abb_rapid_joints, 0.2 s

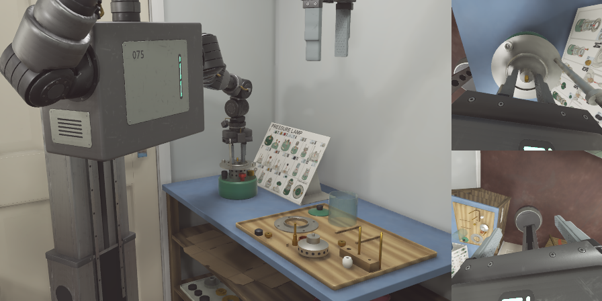R joints 141 -1 -130 69 -75 61 149, 555 -102 607, 0 0 -100, 0 -100 0, 110. L joints 107 127 -121 39 -71 7 -31, -143 802 143, 1 0 -100, 60 80 0, 36. Torso joints 891. Base. Camera 832 -853 639, -51 83 -23, 85 52 -2
T_ROB_R: MoveAbsJ [140.5,-1.3,-130.3,69.2,-75.4,60.9,149.5], vmax, fine, tool0;
T_ROB_R: g_MoveTo 110.0;
T_ROB_L: MoveAbsJ [107.3,126.5,-121.4,39.0,-71.3,7.1,-30.7], vmax, fine, tool0;
T_ROB_L: g_MoveTo 35.8;
Set_torso [890.7];
Set_base [0.0,0.0,0.0];

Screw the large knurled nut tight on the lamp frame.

T_ROB_R: MoveAbsJ [140.6,-1.2,-130.2,69.4,-75.4,60.8,149.5], vmax, fine, tool0;
T_ROB_L: MoveAbsJ [107.9,127.0,-120.0,38.8,-72.1,5.5,-25.6], vmax, fine, tool0;
T_ROB_L: g_MoveTo 31.8;
